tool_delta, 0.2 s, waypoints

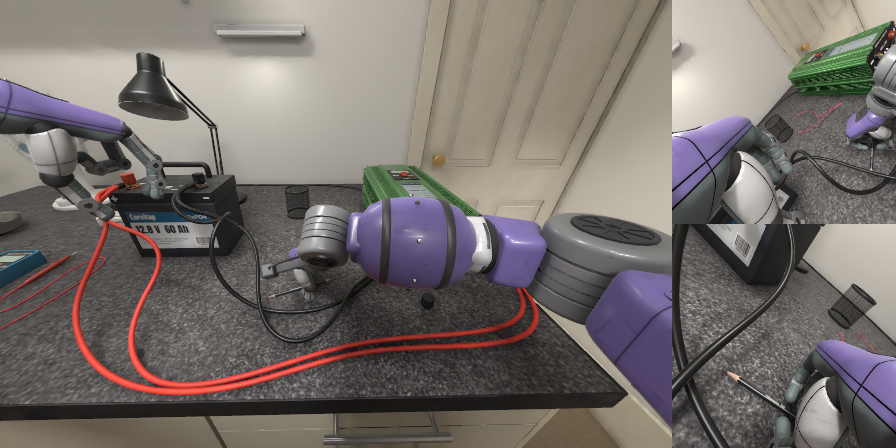R -69 355 355, -1 100 2, -38 -2 92, 9, tips 17 30 106, 18 64 108, 6 44 74, -10 40 66. L -266 108 268, 1 99 17, -43 16 -89, 40, tips 15 -19 124, 24 -74 125, 6 -74 125, -10 -40 66. Base. Head 0 29. Camera 351, 0 48 88, 100 0 0

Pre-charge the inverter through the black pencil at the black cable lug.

R499500501500500500493t500505500i500495500m500500500r500500500 L500500500500500500499t500500500i500500500m499501500r500500500 B500500500
